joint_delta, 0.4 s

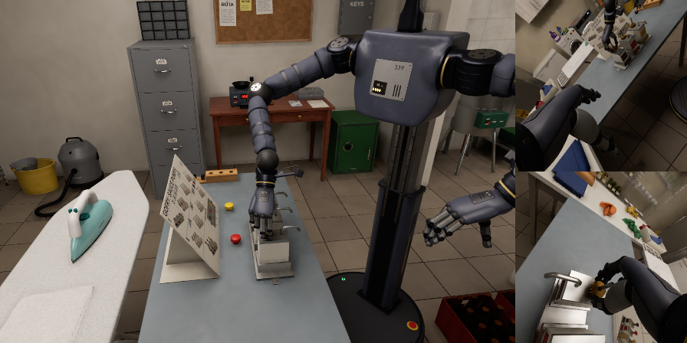R joints 63 34 -98 85 47 -32 32, 557 -91 151, 0 0 -100, 77 64 0, 27, tips 15 25 124, 24 67 126, 6 68 126, -10 40 65, -21 39 59. L joints 74 91 -91 109 113 -46 -51, 420 381 327, 0 0 -100, -57 82 0, 96, tips 15 12 123, 21 -106 124, 4 -106 125, -13 -107 122, -28 -104 102. Torso joints 935. Base. Camera 1128 551 807, -57 -68 -46, -76 65 -2

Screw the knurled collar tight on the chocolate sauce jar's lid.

R434494582536341378698484t501516496i499493498m500492497r500500495l501500496 L500501500501500500500500
